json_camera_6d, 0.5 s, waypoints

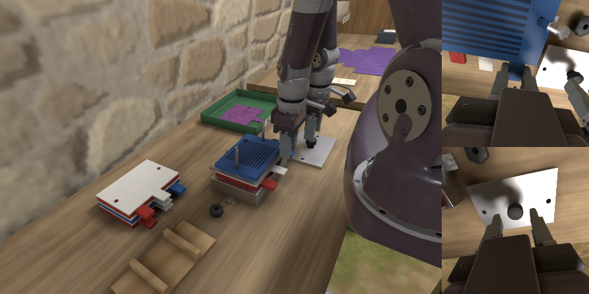R 278 -48 829, 7 83 55, 55 -49 68, 50. L 178 9 728, 7 84 55, 55 -49 68, 25. Base. Camera 1324, -6 -83 -56
{"right": {"position": [0.278, -0.048, 0.829], "rotation": [-0.836, -0.256, 0.486, 0.545, -0.492, 0.678], "gripper": 0.050}, "left": {"position": [0.178, 0.009, 0.728], "rotation": [-0.833, -0.255, 0.491, 0.549, -0.487, 0.679], "gripper": 0.025}, "base": [0.000, 0.000, 0.000]}

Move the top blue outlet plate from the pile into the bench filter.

{"right": {"position": [0.279, -0.047, 0.829], "rotation": [-0.836, -0.256, 0.486, 0.545, -0.492, 0.679], "gripper": 0.050}, "left": {"position": [0.179, 0.019, 0.733], "rotation": [-0.834, -0.260, 0.486, 0.548, -0.489, 0.679], "gripper": 0.001}, "base": [0.000, 0.000, 0.000]}
